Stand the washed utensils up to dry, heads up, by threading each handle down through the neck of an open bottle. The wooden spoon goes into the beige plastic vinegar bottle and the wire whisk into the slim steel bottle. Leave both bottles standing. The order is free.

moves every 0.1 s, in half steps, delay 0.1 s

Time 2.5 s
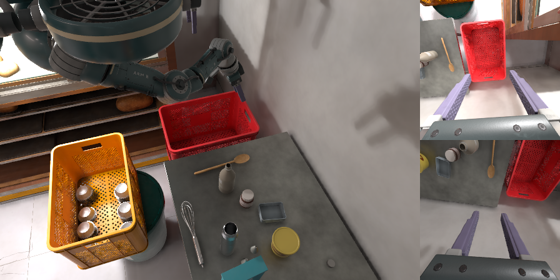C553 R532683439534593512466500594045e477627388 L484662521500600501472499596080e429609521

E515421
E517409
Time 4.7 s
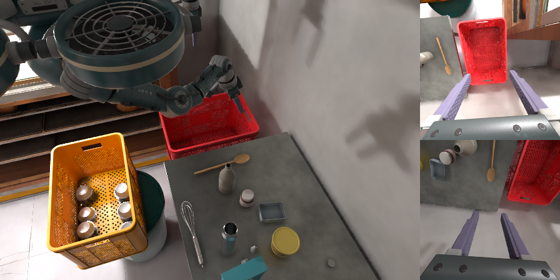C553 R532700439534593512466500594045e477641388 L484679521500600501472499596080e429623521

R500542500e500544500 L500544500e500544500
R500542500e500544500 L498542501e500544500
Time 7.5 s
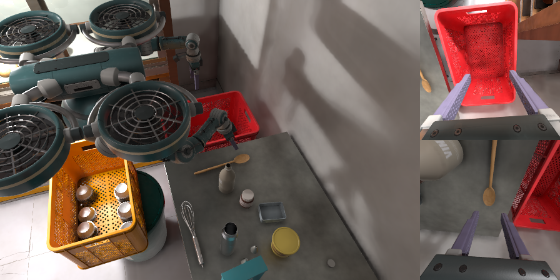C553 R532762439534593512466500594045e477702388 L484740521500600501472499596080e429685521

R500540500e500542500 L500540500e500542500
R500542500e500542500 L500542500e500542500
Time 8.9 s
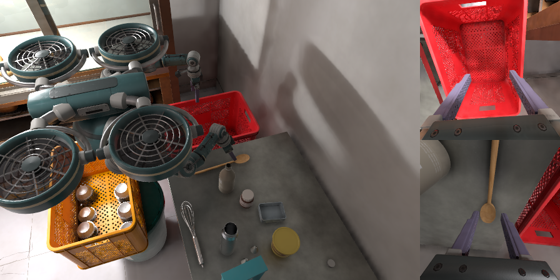C553 R532783439534593512466500594045e478727387 L484762521500600501472499596080e429709521

hold
R499520498
R499540498
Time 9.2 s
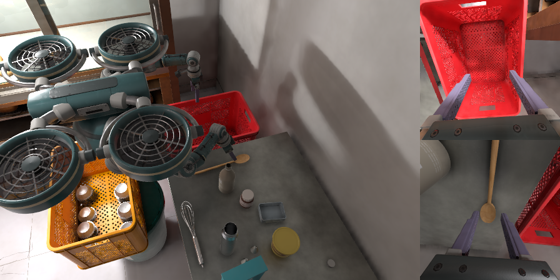C553 R532783439534593512466500594045e478727387 L484762521500600501472499596080e429709521

R498556496
R499560498500502500500
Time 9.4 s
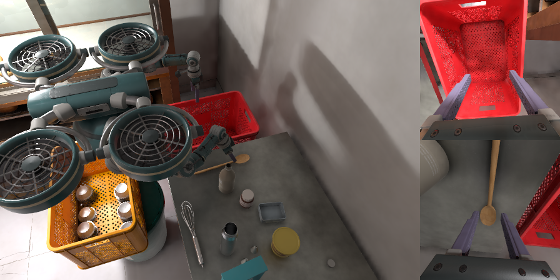C553 R532787439534593512466500594045e477728388 L484762521500600501472499596080e429709522

R499554498
R500540500500500500500
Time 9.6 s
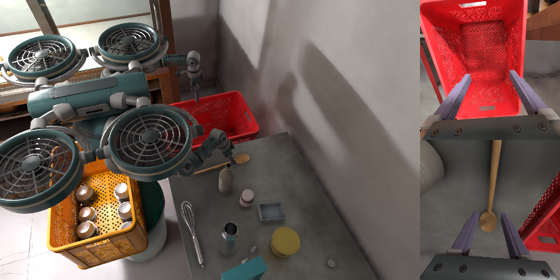C553 R532793438534593512467500594045e476729390 L484762521500600501472499596080e429709521

R500522500
hold
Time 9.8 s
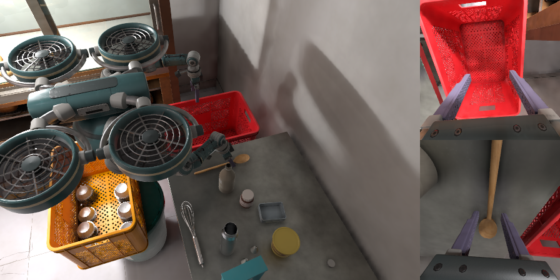C553 R532798438534593512467500594045e475729392 L484762521500600501472499596080e429709521

hold
hold
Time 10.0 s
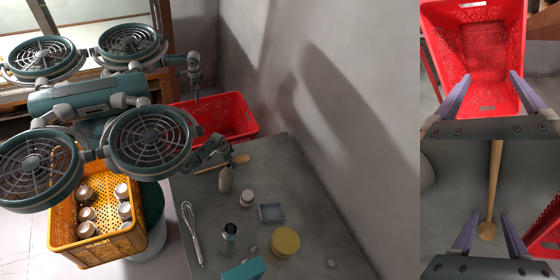C553 R532799439534593512467500594045e475729392 L484762521500600501472499596080e429709521

R500500500500500500460
R500500500500500500460
R500500500500500500460
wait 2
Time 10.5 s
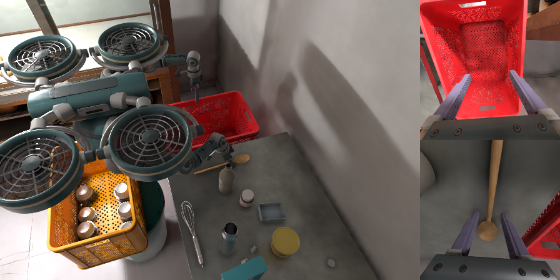C553 R532798439534593512467500594043e475729392 L484762521500600501472499596080e429709521

R500500500500500500462
hold
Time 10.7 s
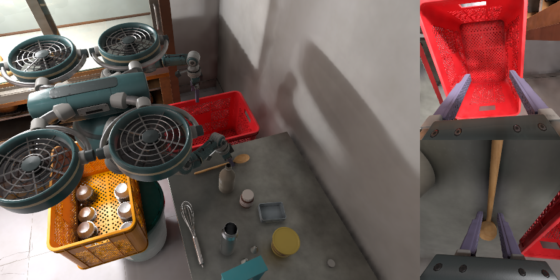C553 R532798439534593512467500594025e475729392 L484762521500600501472499596080e429709521

hold
hold
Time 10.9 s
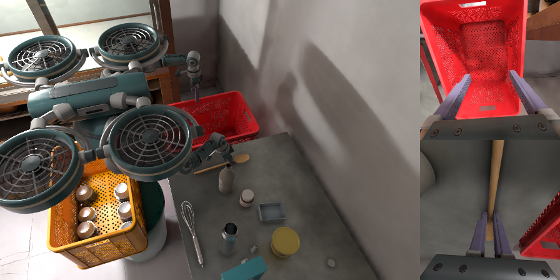C553 R532798439534593512467500594010e475729392 L484762521500600501472499596080e429709521

hold
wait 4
R504472512
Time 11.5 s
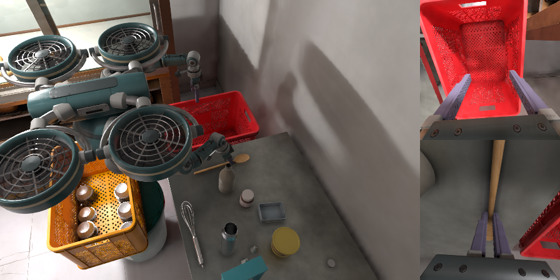C553 R532798439534593512467500594010e475729392 L484762521500600501472499596080e429709521

R508442525502500495500
R511412537506500486500
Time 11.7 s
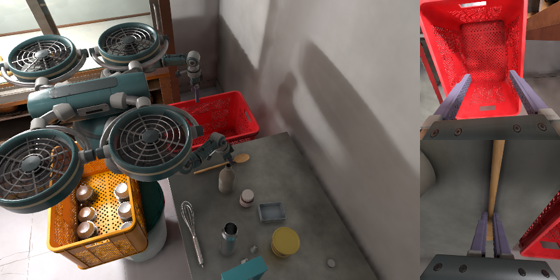C553 R532797439534593512467500594010e475729392 L484762521500600501472499596080e429709521

R512396539508500476500
R512382539512496470500
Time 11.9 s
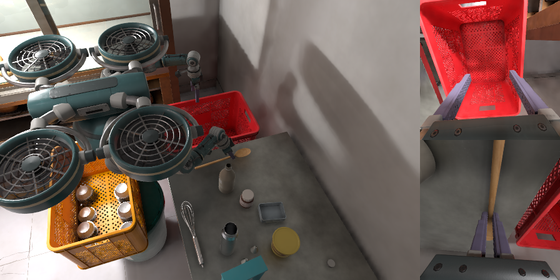C553 R533788443538591514467500594010e476728391 L484762521500600501472499596080e429709521

R511376537514490464500
R511372532516480461500e516490461
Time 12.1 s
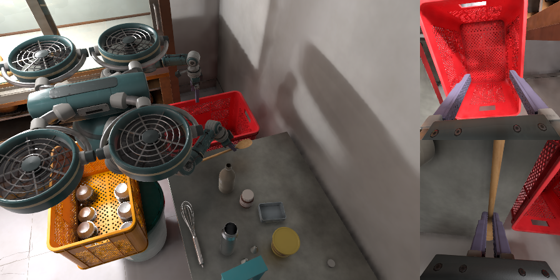C553 R534776447548586518466500594010e477728389 L484762521500600501472499596080e429709521

R509370527518472460500
R508370521522466458500
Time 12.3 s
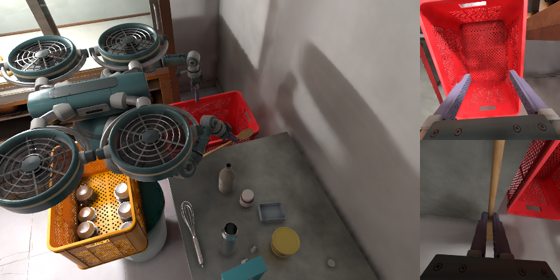C553 R535763450558578525460500592010e478727385 L484762521500600501472499596080e429709521

R505370515526462458500
R504372507531460458500
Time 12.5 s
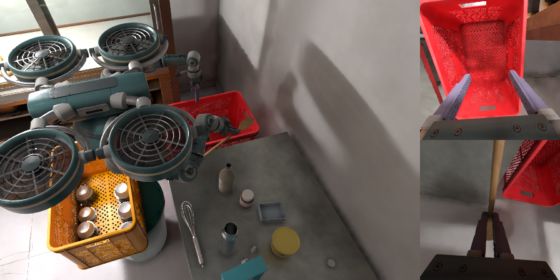C553 R536749453564567538450500586010e480726380 L484762521500600501472499596080e429709521

R501378497534460461500
R496382488537462462500
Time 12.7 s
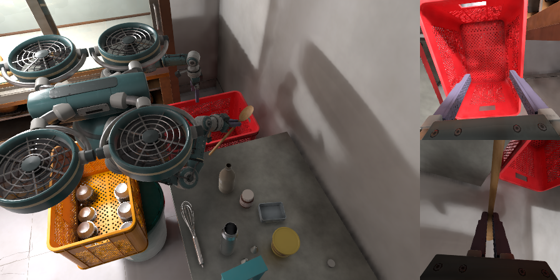C553 R537736453567552553438500578010e480725372 L484762521500600501472499596080e429709521

R493384477540462463500e488480408
R489390459543464465500
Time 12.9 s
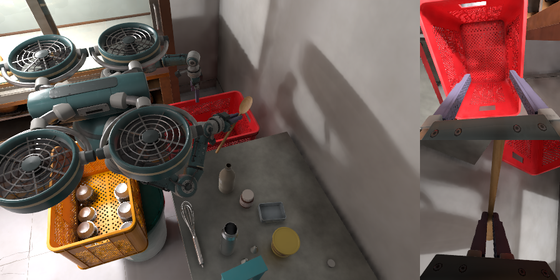C553 R536724452564535568427499569010e480724364 L484762521500600501472499596080e429709521

R484396441544468467500
R477406418546480471500
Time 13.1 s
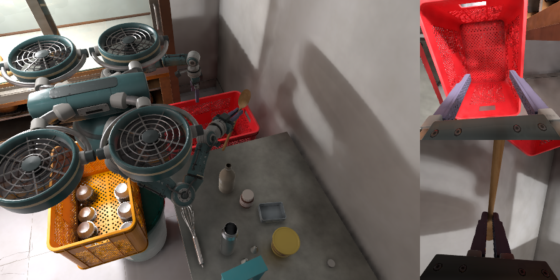C553 R535712449558517580419500559010e478721354 L484762521500600501472499596080e429709521

R474420401545490473500
R470442390538494477500
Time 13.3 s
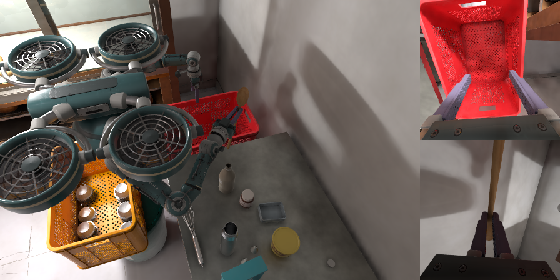C553 R533702440552498585415500552010e474718343 L484762521500600501472499596080e429709521

R467462384532498480500
R467480389524500486500
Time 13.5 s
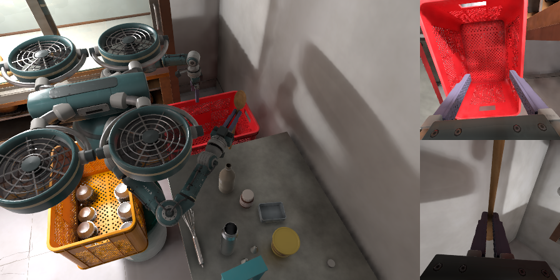C553 R530696429549482585414500550010e467715334 L484762521500600501472499596080e429709521

R472494402518500491500
R479500421513498494500
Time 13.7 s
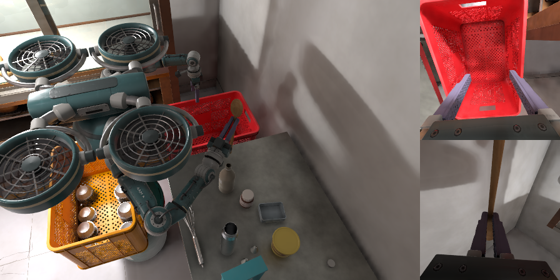C553 R526694417548471583414500550010e460710327 L484762521499600501472499596080e429709521

R485504438511500495500
R491506464
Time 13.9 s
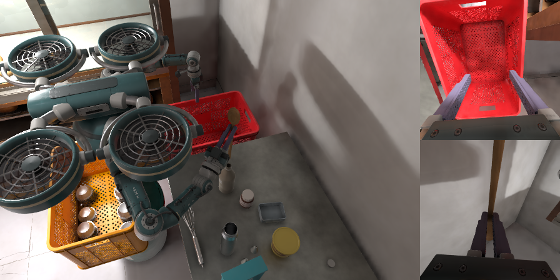C553 R524693409547467582413500550010e456704322 L484762521500600501472499596080e429709521

hold
R500502500
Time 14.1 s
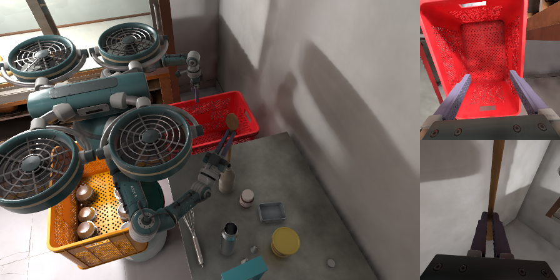C553 R523694404547464581414500550010e454701321 L484762521500600501472499596080e429709521

hold
R501502502
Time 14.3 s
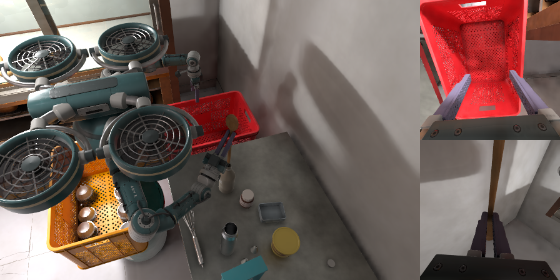C553 R523694404547464581414500550010e454701321 L484762521500600501472499596080e429709521

R501514502
R501526502498500501500
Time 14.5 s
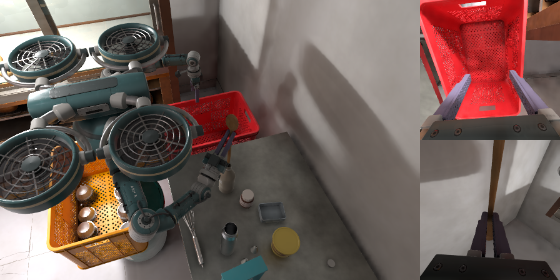C553 R523694404547464581414500550010e454701321 L484762521500600501472499596080e429709521

R500532500
R500532500
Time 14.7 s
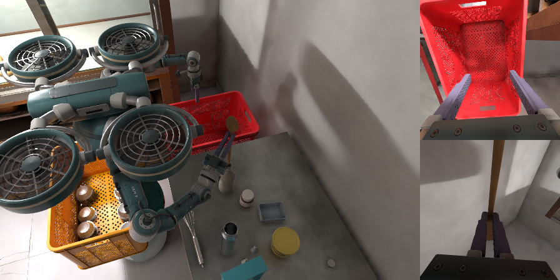C553 R523697404547464581414500550010e454702321 L484762521500600501472499596080e429709521

R500538500
R500546500
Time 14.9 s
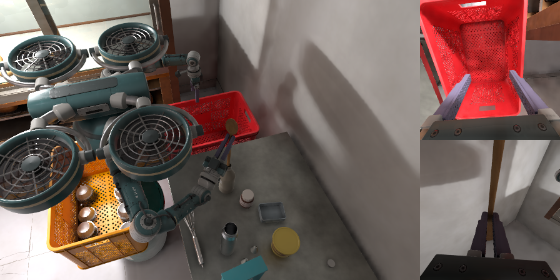C553 R523701404547464581414500550010e454704322 L484762521500600501472499596080e429709521

R500558500
R500572500
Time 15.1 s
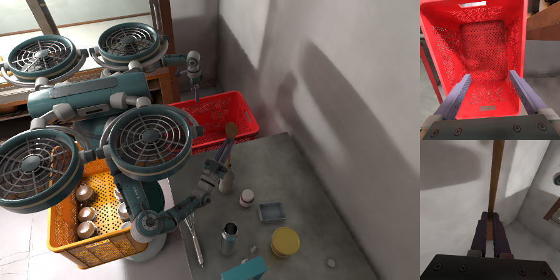C553 R523706404547464581414500550010e454707322 L484762521500600501472499596080e429709521

R500584500
R500590500
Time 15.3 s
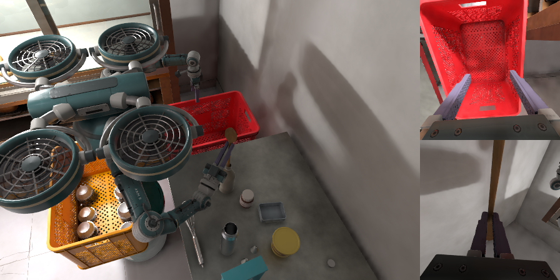C553 R523714404547464581414500550010e455711324 L484762521500600501472499596080e429709521

R500590500
R501590502
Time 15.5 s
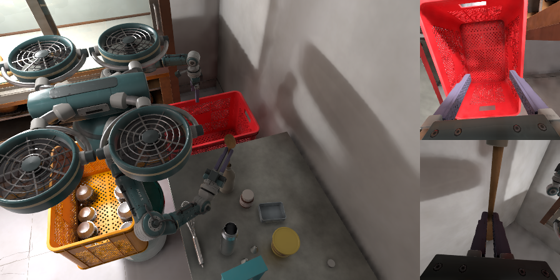C553 R523723404547464581414500550010e455717326 L484762521500600501472499596080e429709521

R501586502
R500580500
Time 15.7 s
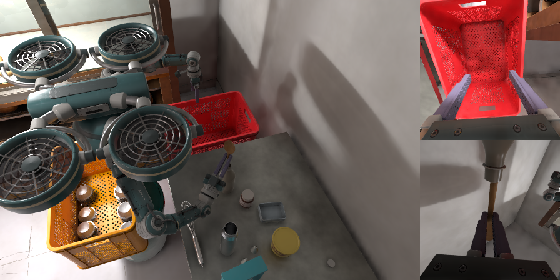C553 R523732404547464581413500550010e455723330 L484762521500600501472499596080e429709521

R500566500
R500548500
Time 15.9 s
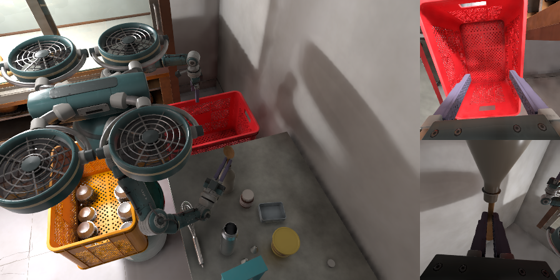C553 R523740404547464581413500550010e455728334 L484762521500600501472499596080e429709521

R500526500
hold
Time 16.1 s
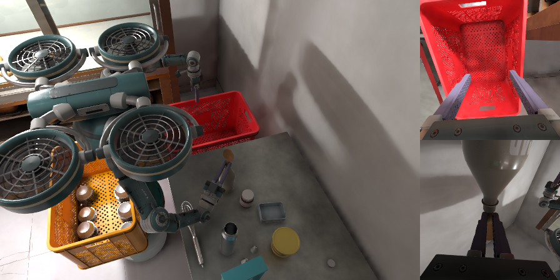C553 R523745404547464581414500550010e456731337 L484762521500600501472499596080e429709521

hold
hold
hold
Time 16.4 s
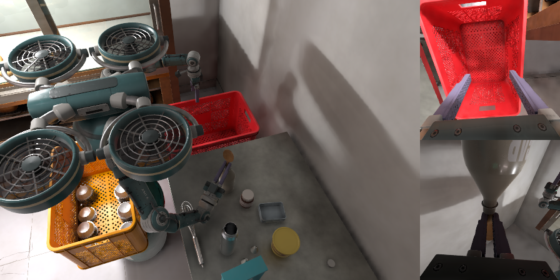C553 R523745404547465581414500550010e456731337 L484762521500600501472499596080e429709521

R500500500500498500540
hold
R501500502500500500500
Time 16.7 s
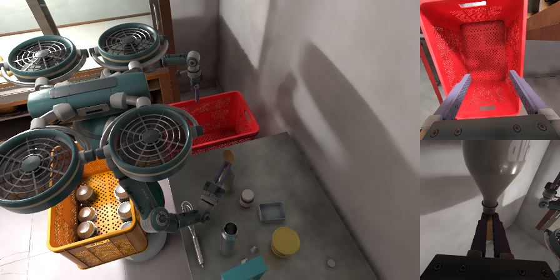C553 R523745404547465581413500550010e456731337 L484762521500600501472499596080e429709521

hold
hold
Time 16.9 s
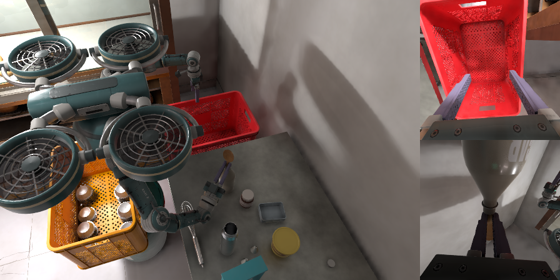C553 R523745404546465581413500550012e456731337 L484762521500600501472499596080e429709521

hold
hold
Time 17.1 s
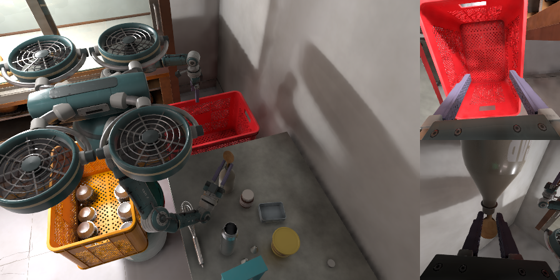C553 R523745404547465581413500550030e456731337 L484762521500600501472499596080e429709521

hold
hold
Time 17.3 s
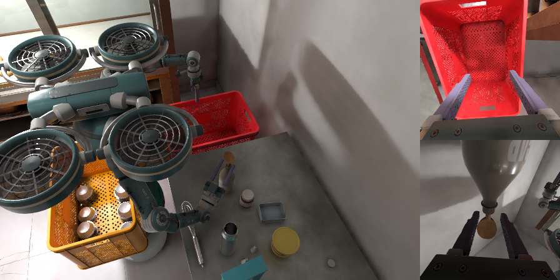C553 R523745404547465581413500550048e456731337 L484762521500600501472499596080e429709521

hold
hold
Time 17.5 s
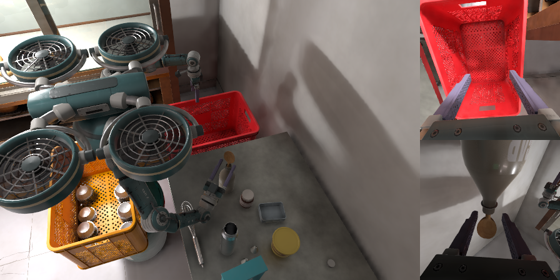C553 R523745404547465581413500550050e456731337 L484762521500600501472499596080e429709521

hold
hold
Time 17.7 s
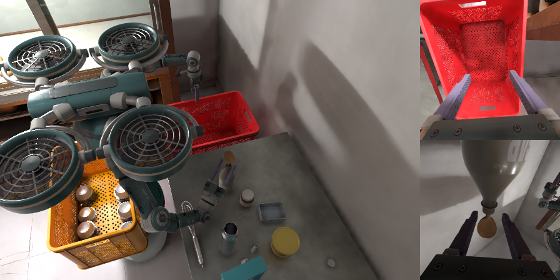C553 R523745404547465581413500550050e456731337 L484762521500600501472499596080e429709521

hold
Re487512504
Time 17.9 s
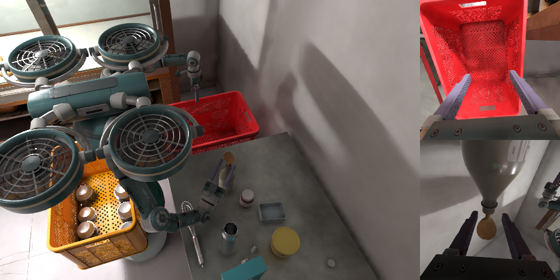C553 R523745404547465581413500550050e456731337 L484762521500600501472499596080e429709521

Re478522509
Re475526512
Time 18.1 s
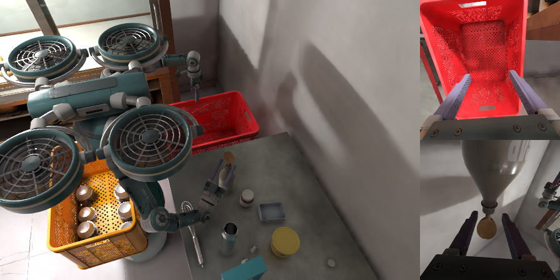C553 R523745405547465581413500550050e455732338 L484762521500600501472499596080e429709521

Re478524513
R502500499e477524516
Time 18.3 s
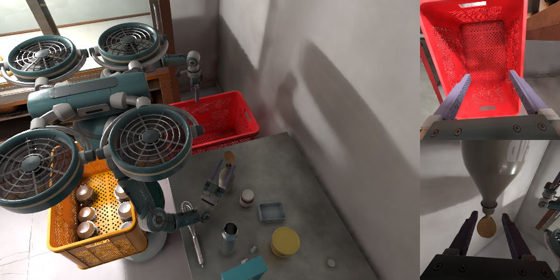C553 R523745405547465581413500550050e453735339 L484762521500600501472499596080e429709521

Re478524518
Re479524521
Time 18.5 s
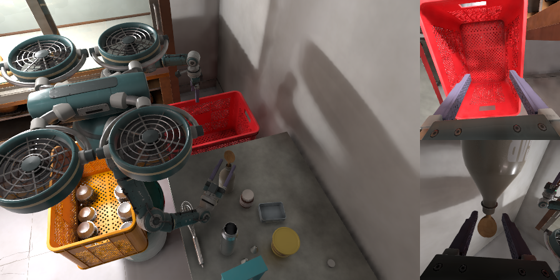C553 R523745404547465581413500550050e450737340 L484762521500600501472499596080e429709521

Re480524523
Re481524525
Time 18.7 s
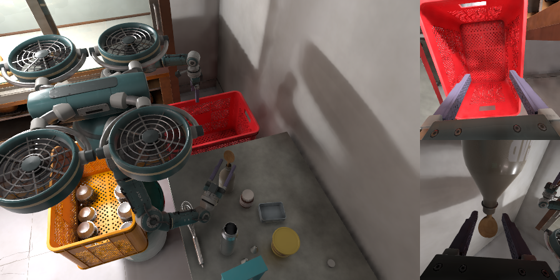C553 R523745404547465581413500550050e448740342 L484762521500600501472499596080e429709521

Re483524529
R500498500e484522530
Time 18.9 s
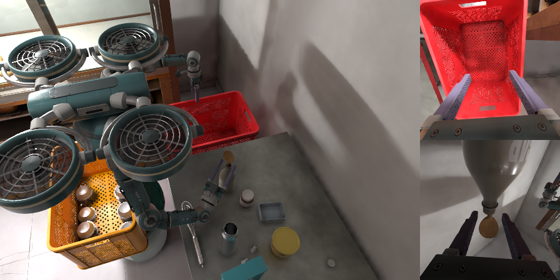C553 R523745404547465581413500550050e446742345 L484762521500600501472499596080e429709521

Re487520533
Re488520535
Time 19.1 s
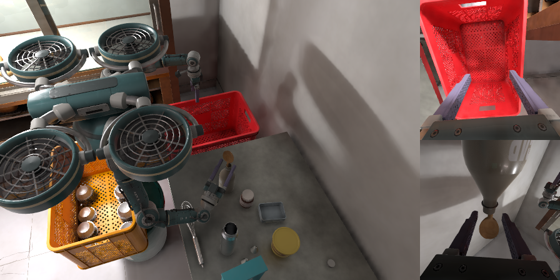C553 R523745404547465581413500550050e444744348 L484762521500600501472499596080e429709521

R494500492e486516527
R480498468e478506500
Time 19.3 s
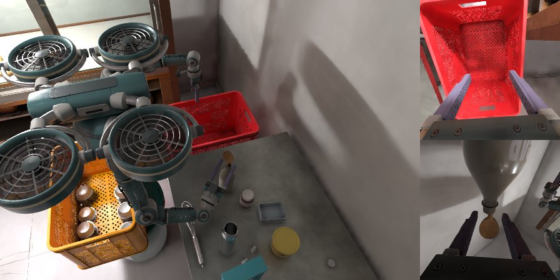C553 R523745404547465581413500550050e442747353 L484762521500600501472499596080e429709521

R465494442498500501500
R447484424490498503500
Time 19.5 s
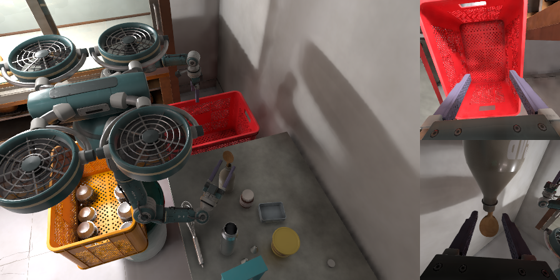C553 R521745402547465581413500550050e441747352 L484762521500600501472499596080e429709521

R434484430478494504500
R426514459462488510500
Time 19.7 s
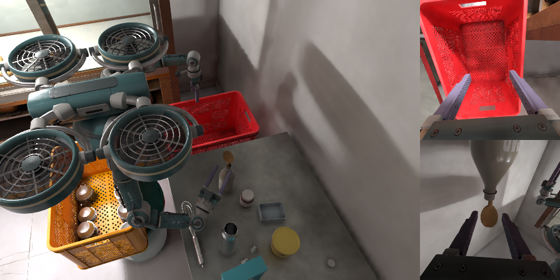C553 R516744394547468582413500550050e435745346 L484762521500600501472499596080e429709521

R430544481448484512500
R444548485442482513500
